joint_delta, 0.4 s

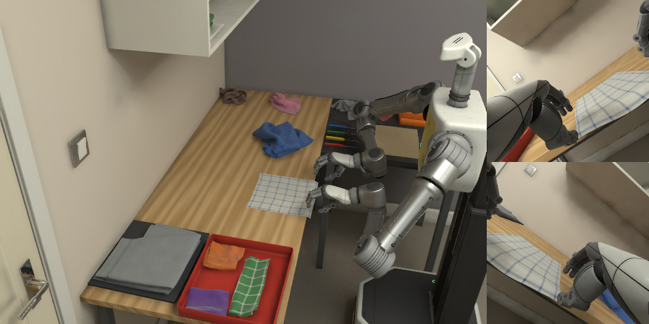R joints 46 44 -103 130 -35 -102 109, 490 -108 49, 59 1 -81, 81 0 59, 39, tips 14 23 134, 25 78 135, 6 78 136, -11 79 131. L joints 32 45 -88 130 -40 -94 97, 488 118 49, 59 0 -81, -81 0 -59, 38, tips 14 -24 134, 25 -78 135, 7 -78 135, -11 -79 132. Torso joints 679. Base. Camera 386 1668 1195, 21 -82 -53, -97 -25 0

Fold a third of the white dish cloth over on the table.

R492493489479465495507508t499495500i500505500m500505500r500505500 L490496491476458508516509t499505500i500496500m500495500r500496500 B500500500
